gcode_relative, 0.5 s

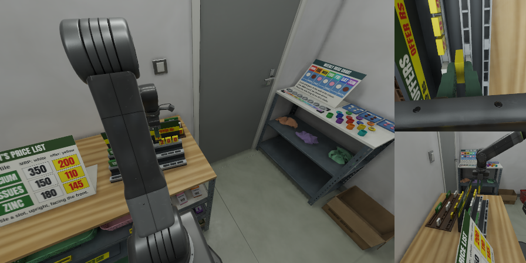R 526 -90 200, 0 0 -100, -99 13 0, 11. Base. Camera -92 -35 733, 69 -31 -66, -41 -91 0

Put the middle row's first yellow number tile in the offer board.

G91 G1 X-15.7 Y-9.8 Z-78.5 A0.1 B-0.1 C0.0 S0.0
